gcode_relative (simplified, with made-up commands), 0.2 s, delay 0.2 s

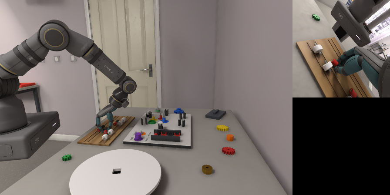R 394 89 20, 0 -1 -100, -100 3 0, 10, tips 13 28 104, 20 50 105, 5 51 105. Base. Camera 502 -658 319, 10 97 -22, 99 -11 -5

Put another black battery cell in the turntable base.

G91 G1 X0.9 Y-0.3 Z15.1 A0.0 B0.0 C-0.5 S0.0
M100 (index) 0.0 -1.0 -0.3
